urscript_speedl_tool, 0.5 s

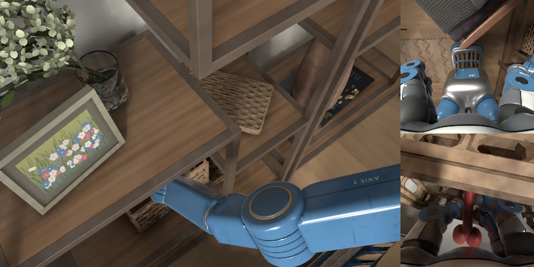R -135 886 404, -22 80 56, -77 21 -60, 11, tips 0 -15 116, 15 18 117, -14 19 117. L 161 314 -201, 0 100 0, -59 0 81, 115, tips 0 72 116, 15 -71 117, -15 -71 117. Camera 1025, -2 86 50, 100 2 0

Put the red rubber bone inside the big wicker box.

speedl(in_tool([0.022, 0.008, 0.017, -0.09, 0.07, 0.33]), a=5) # right
rq_move(255) # right
set_thumb([0.000, 0.000, 0.000]) # right
set_index([0.000, 0.000, 0.000]) # right
set_middle([0.000, 0.000, 0.000]) # right
speedl(in_tool([0.000, 0.000, 0.000, 0.00, 0.00, 0.00]), a=5) # left
rq_move(0) # left
set_thumb([0.000, 0.000, 0.000]) # left
set_index([0.000, 0.000, 0.000]) # left
set_middle([0.000, 0.000, 0.000]) # left
